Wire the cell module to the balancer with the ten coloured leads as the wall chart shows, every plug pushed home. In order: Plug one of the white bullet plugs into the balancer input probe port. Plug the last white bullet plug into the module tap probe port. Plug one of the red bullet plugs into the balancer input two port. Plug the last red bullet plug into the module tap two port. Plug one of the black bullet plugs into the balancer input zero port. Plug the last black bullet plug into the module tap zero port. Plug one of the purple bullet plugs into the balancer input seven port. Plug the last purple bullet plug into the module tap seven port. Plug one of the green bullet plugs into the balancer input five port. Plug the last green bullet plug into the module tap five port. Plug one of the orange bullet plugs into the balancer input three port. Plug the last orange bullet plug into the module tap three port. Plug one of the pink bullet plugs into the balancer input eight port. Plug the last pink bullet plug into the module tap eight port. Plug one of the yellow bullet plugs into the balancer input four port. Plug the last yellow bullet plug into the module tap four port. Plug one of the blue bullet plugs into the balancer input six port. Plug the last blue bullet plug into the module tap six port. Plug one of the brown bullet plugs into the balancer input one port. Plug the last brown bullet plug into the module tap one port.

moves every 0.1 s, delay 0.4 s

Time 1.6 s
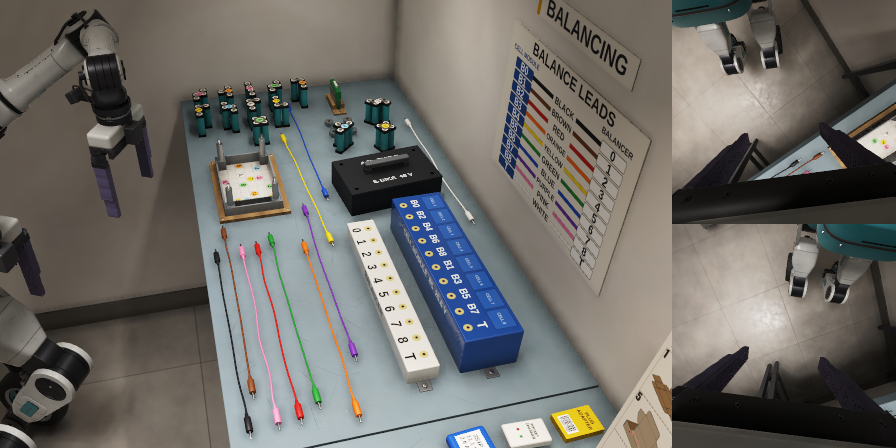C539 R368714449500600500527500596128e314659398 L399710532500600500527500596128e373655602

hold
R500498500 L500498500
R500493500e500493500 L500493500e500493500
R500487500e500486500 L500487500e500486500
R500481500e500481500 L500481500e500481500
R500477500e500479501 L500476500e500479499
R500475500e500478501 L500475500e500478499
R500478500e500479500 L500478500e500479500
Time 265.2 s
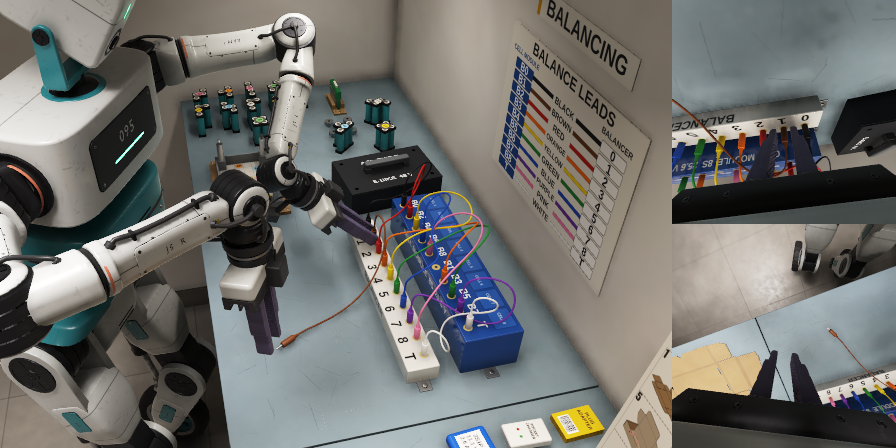C539 R476702426509600498526500597024e411637381 L521735528570570516478499597025e482650582

R491500468 L485480496
R489500460 L481472494500500501500
R491501465 L479470489499499504500e498482498
R494501476 L480472483498497509503e498480493
R497500488 L479480472496495518500e500485488
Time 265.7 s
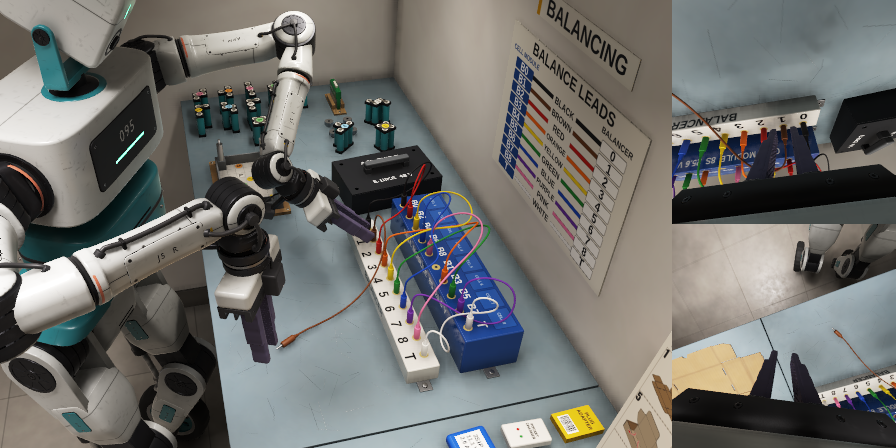C539 R474702420509600498526500597024e408638380 L518732528569570516478499597025e482649582

L477488461493494526504e502493484
L476493455490493530500e504502481
L475495451488492532500e505508479
L474499450487492532500
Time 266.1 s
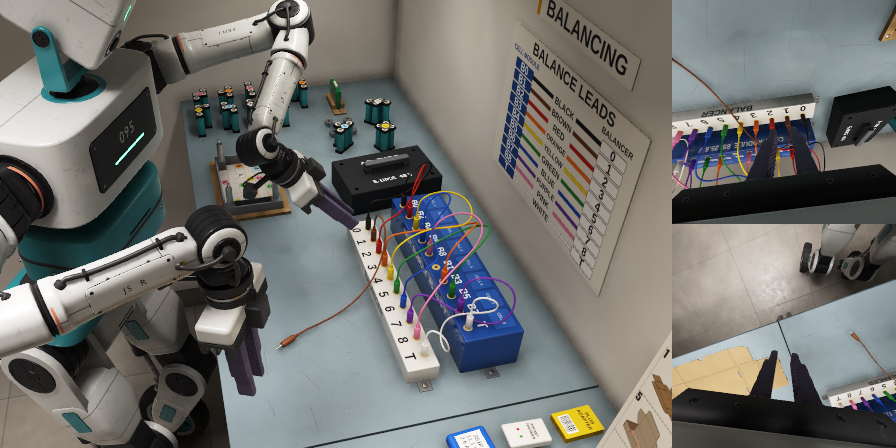C539 R470702407509600498526500597024e398642375 L509719522561577516475499597025e481642581

L474505450486492532500
L474512451485492531500
L475516452484492530500
L476519453483492529500
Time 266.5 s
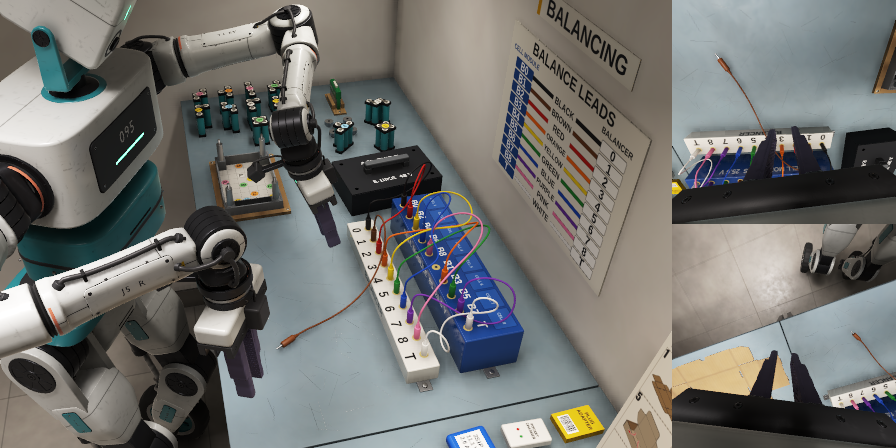C539 R470702407509600498526500597024e397642375 L498715501518598507464500593029e482642572

L477521455484493527500e498539484
L482524465487494521500
L488525476491495514500
L494521488495497507500
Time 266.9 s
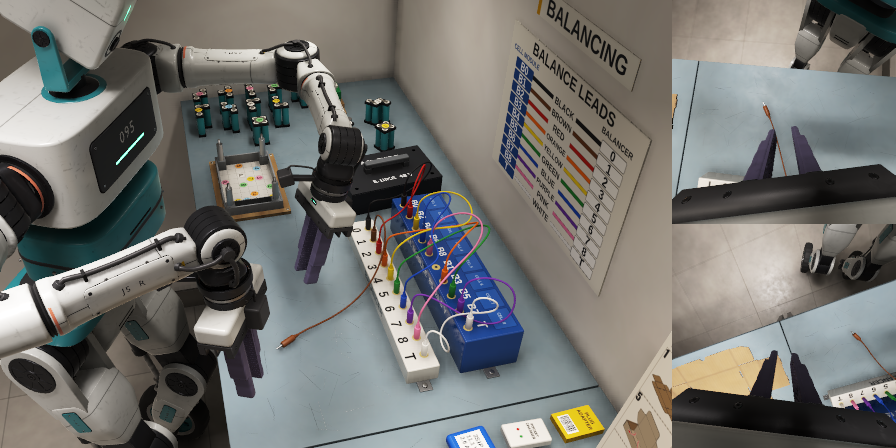C539 R470702407509600498526500597024e398642375 L486721479471594485453500588029e484655562

L498515496
L500508500
hold
hold
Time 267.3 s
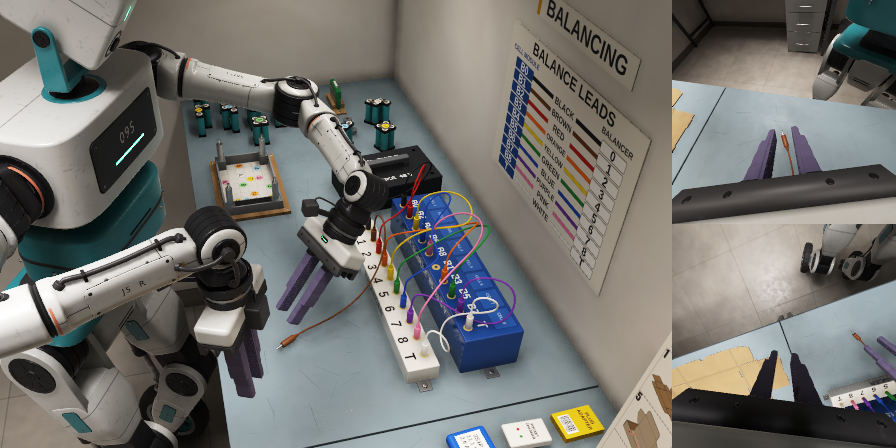C539 R470702407509600498526500597024e398642375 L479731466447578467446499584029e482671556

hold
hold
L500507500498502502505
L500515500496503505507
L500521500497502505500
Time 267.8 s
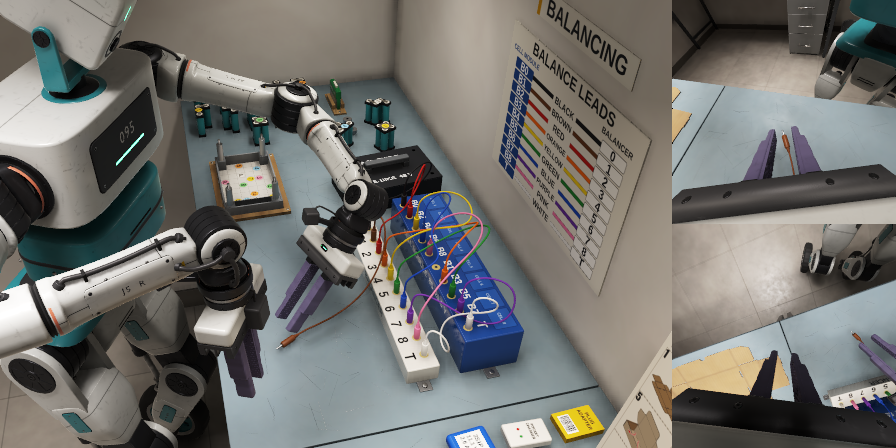C539 R470702407509600498526500597024e398642375 L479734465447578466446500584029e482674555

L500524500498502503500
L499518500
L500510500
L500504500500500500500
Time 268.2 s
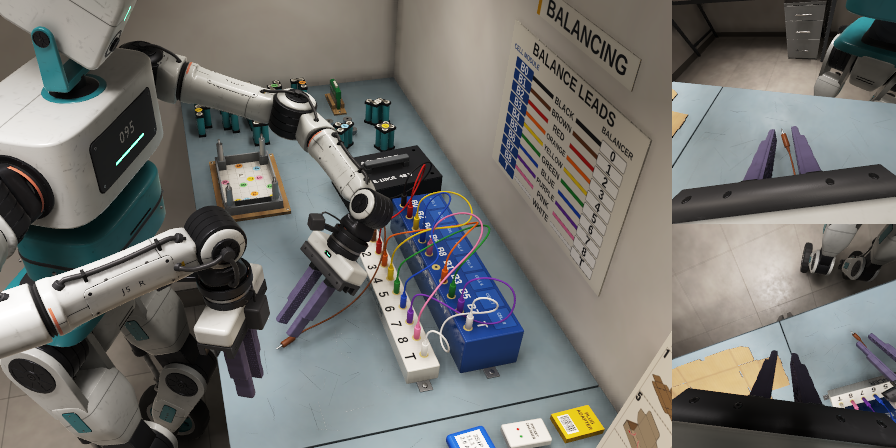C539 R470702407509600498526500597024e398642375 L479738466443574465448500586034e481677554

hold
hold
L501500500500499500465
hold
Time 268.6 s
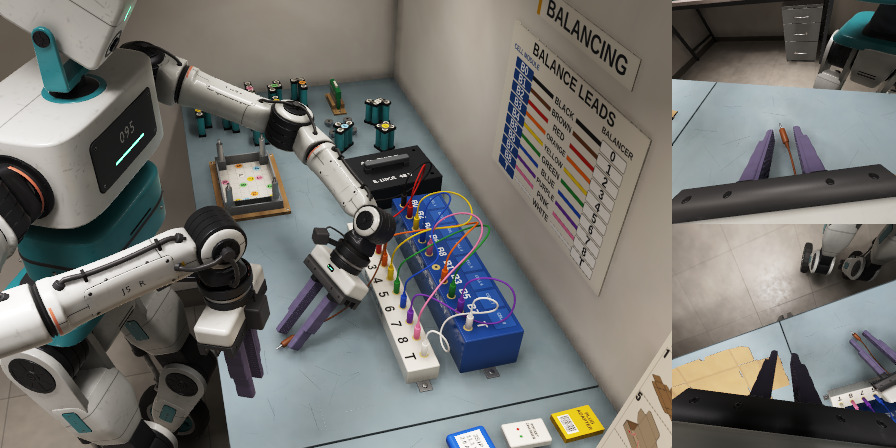C539 R470702407509600498526500597024e398642375 L479745465441573465450500586036e479682551

L500500501500500500500
hold
L500500500
hold
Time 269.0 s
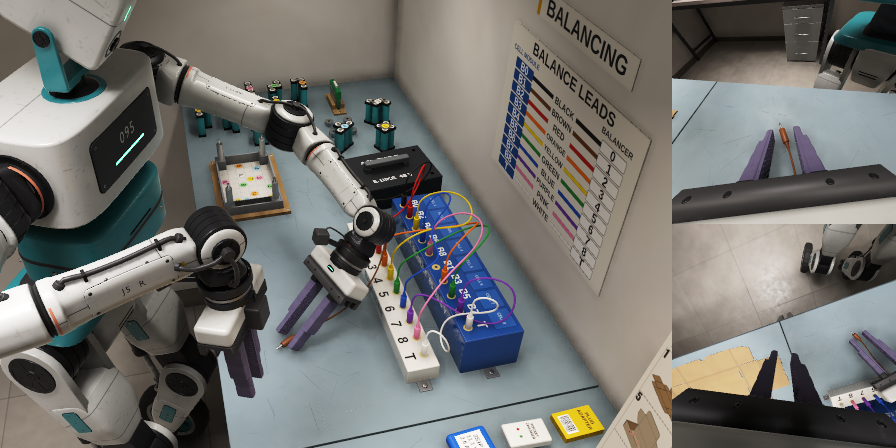C539 R470702407509600498526500597024e398642375 L479745465441572465449500586036e479682551

L500499500
L500491500
L500481500
L500477500
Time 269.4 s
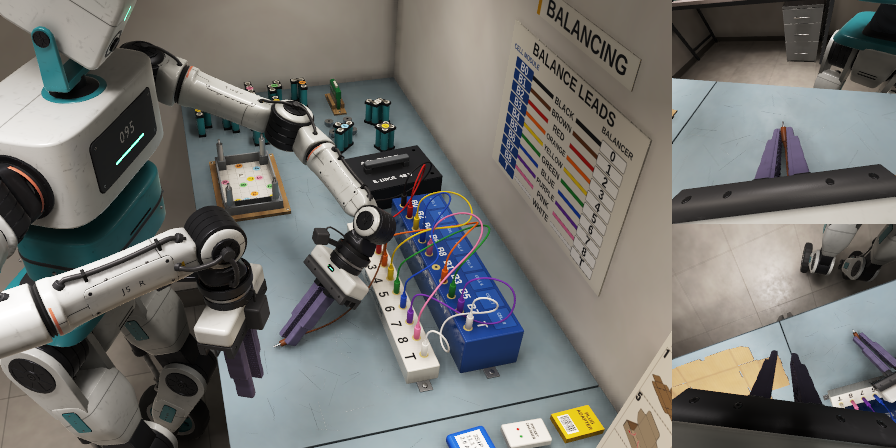C539 R470702407509600498526500597024e398642375 L479745466441572465449500586010e479682552

L499479500e504487503
L500487500
hold
hold
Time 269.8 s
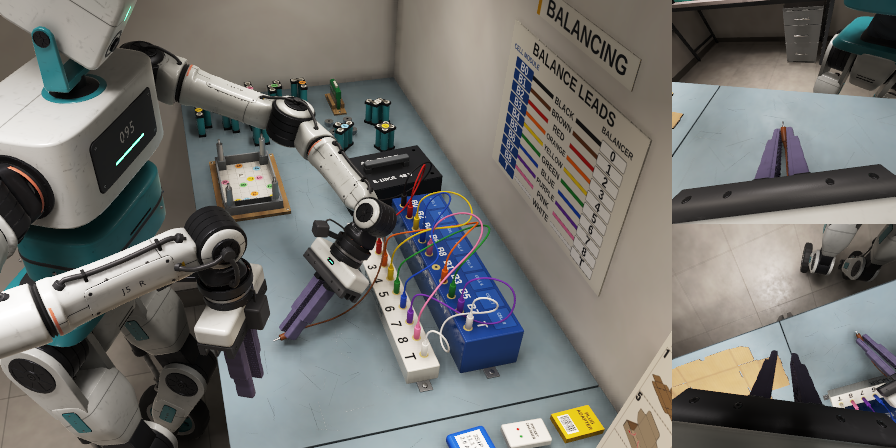C539 R470702407509600498526500597024e398642375 L479739466441573465449500586010e480680553

hold
L506496502502501496500
L514490506506502490500
L525482511510504482500
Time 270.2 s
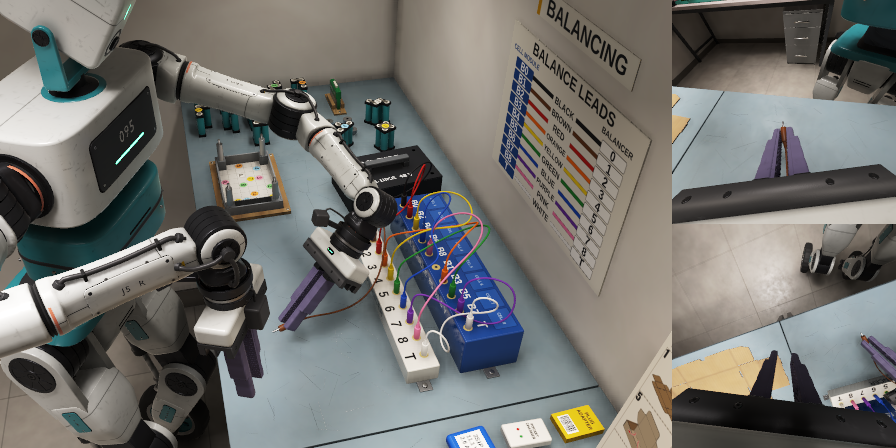C539 R470702407509600498526500597024e398642375 L479735466441572465449500586010e481677554

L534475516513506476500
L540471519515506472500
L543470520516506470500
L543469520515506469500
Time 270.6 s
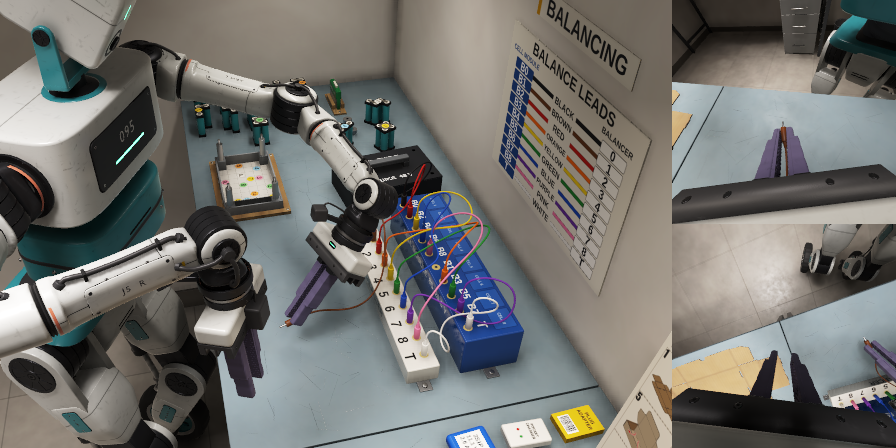C539 R470702407509600498526500597024e398642375 L483732467448580470451501587010e482673553

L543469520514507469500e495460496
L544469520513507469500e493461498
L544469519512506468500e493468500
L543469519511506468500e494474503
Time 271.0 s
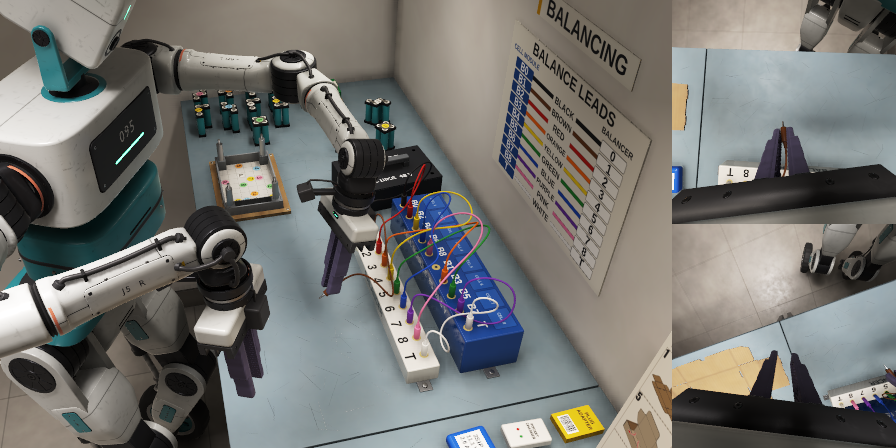C539 R470702407509600498526500597024e398642375 L501719475487599494460501592011e483654550

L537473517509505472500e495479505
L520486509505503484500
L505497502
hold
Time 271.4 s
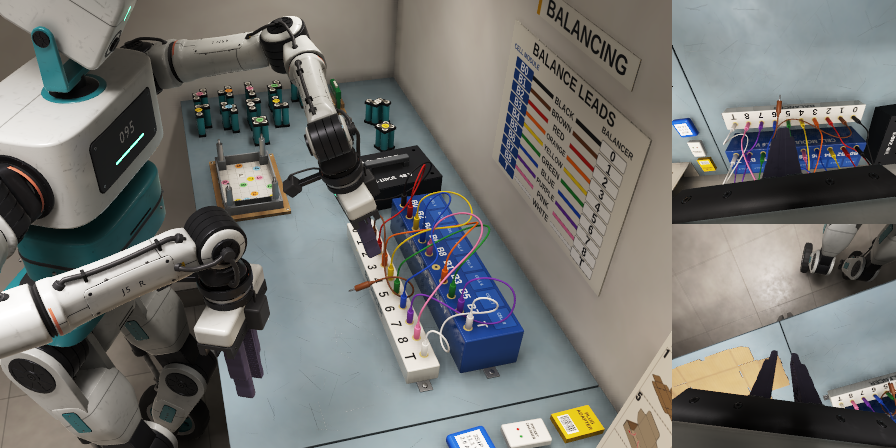C539 R470702407509600498526500597024e398642375 L521705484535593511470501595000e480638549

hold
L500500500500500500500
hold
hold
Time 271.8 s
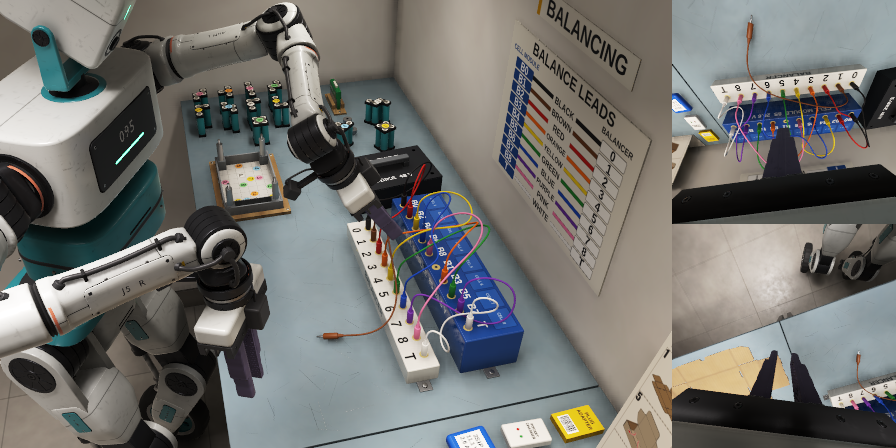C539 R470702407509600498526500597024e398642375 L529700487554583514473500596000e479632551

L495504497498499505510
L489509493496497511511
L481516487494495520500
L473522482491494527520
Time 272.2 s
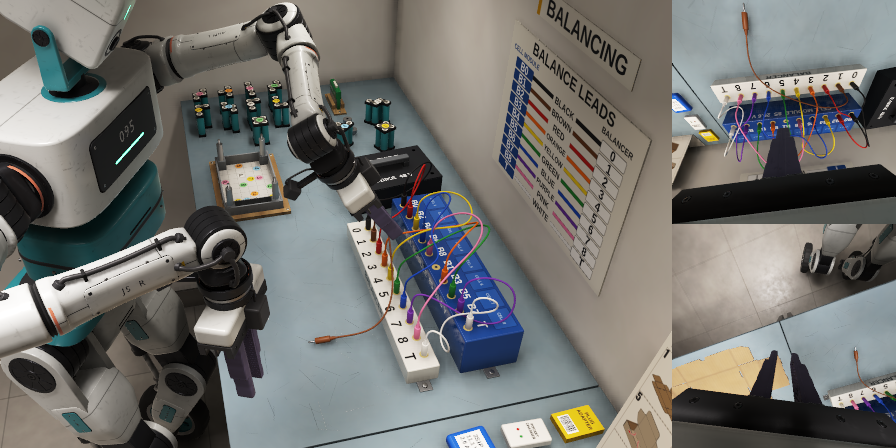C539 R470702407509600498526500597024e398642375 L529699487554583514473500596000e479632551

L469525479488493531500
L468526479487492532529
L468526478486492532500
L468526478484492531514
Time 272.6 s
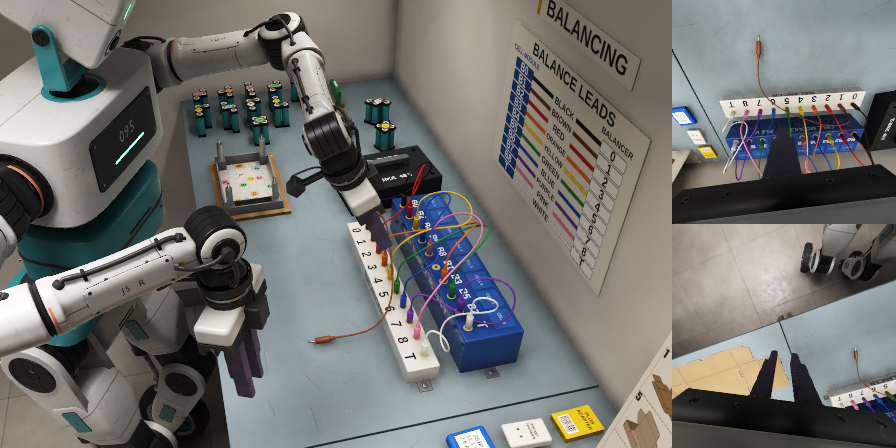C539 R470702407509600498526500597024e397642375 L522705483533594511468500595000e480636549

L468526479484492530500
L470526480484493528504
L476528483487495522500e496533498
L484528489490496515500
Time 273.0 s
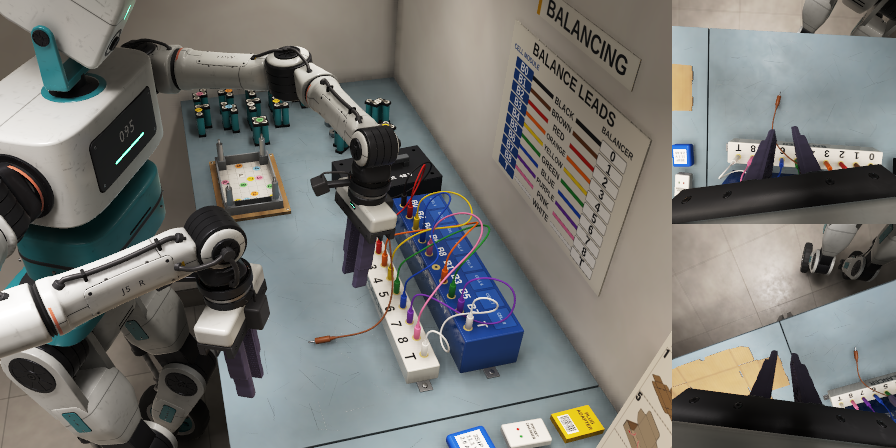C539 R470702407509600498526500597024e397642375 L508716474484598492456500590037e481650544

L492522494495497508500
L498516498
L499508500500500500500
hold
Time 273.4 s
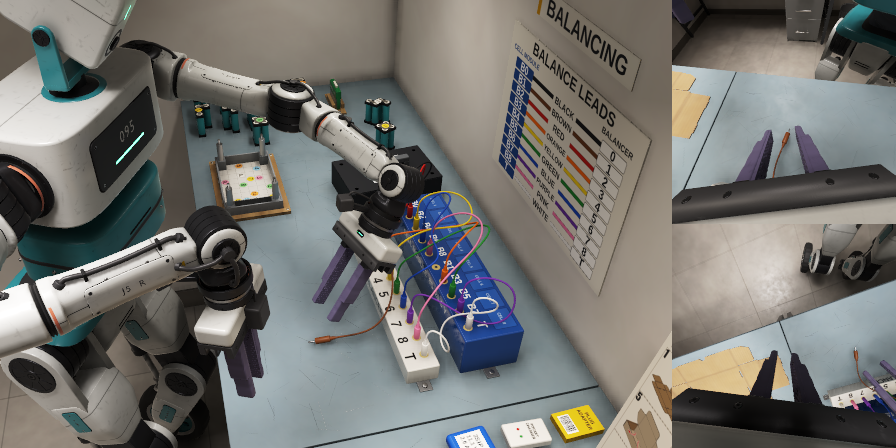C539 R470702407509600498526500597024e397642375 L496728466450581470448500585041e481666543

hold
L501500500
hold
hold
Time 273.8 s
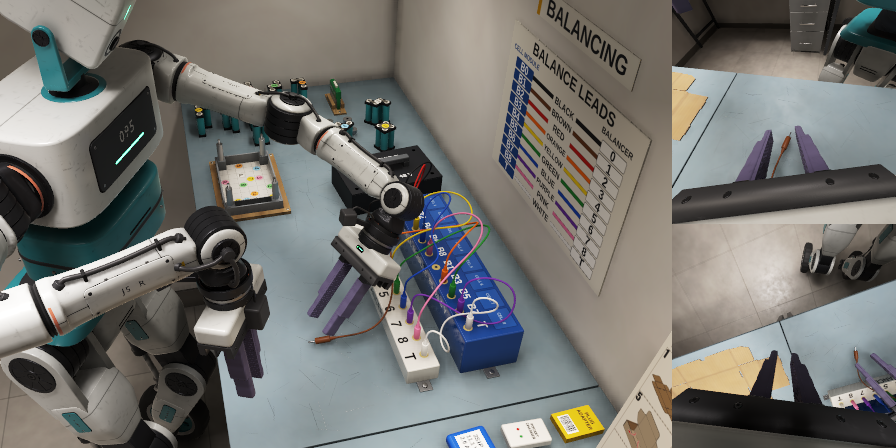C539 R470702407509600498526500597024e397642375 L494734465447578466446500584041e479672542

hold
L501507500501503497500
L501515501503506495500
L501521501503505495500
L502524501502504496500
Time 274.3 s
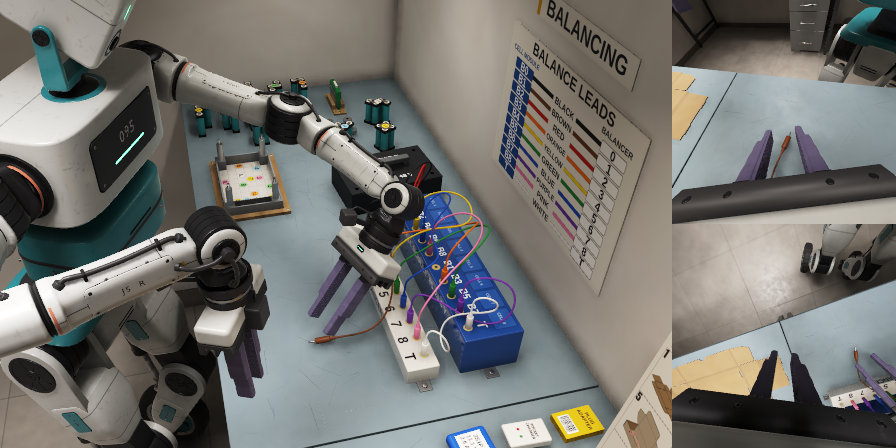C539 R470702407509600498526500597024e397642375 L494734465447578466446500584041e479672542

L501519501
L500511500
hold
hold
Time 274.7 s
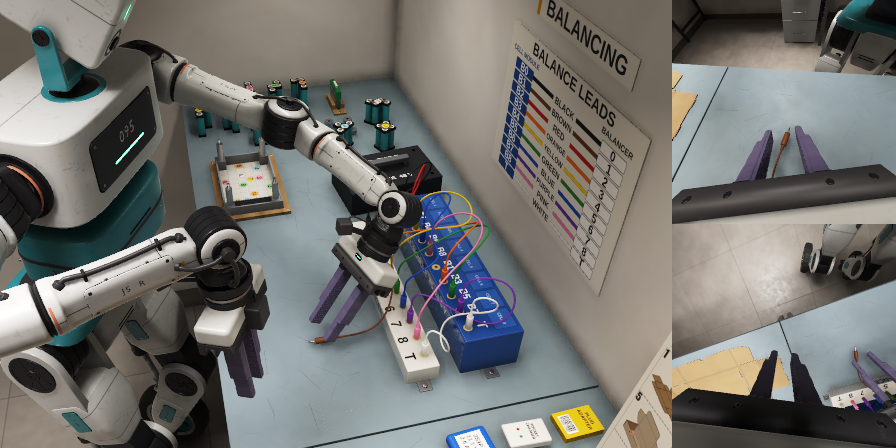C539 R470702407509600498526500597024e398642375 L495740465450582472452500588041e478673538

L500500499500500500460
hold
hold
hold
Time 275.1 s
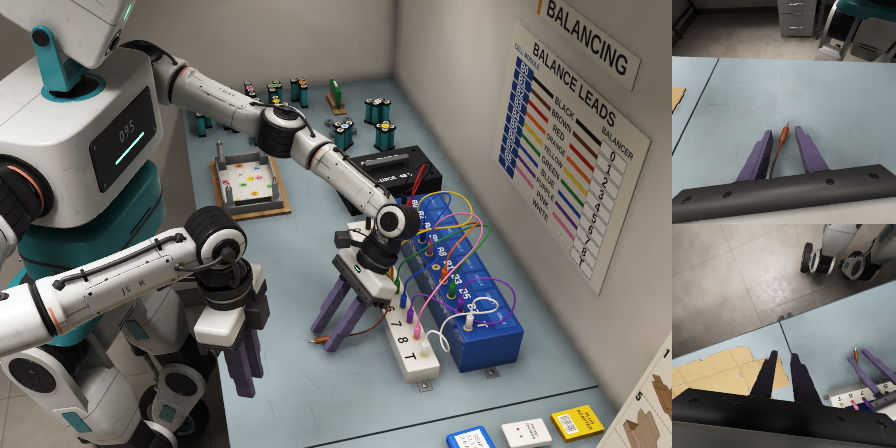C539 R470702407509600498526500597024e398642375 L495745465450583474453500589041e476675535

hold
hold
L500499500
L500491500
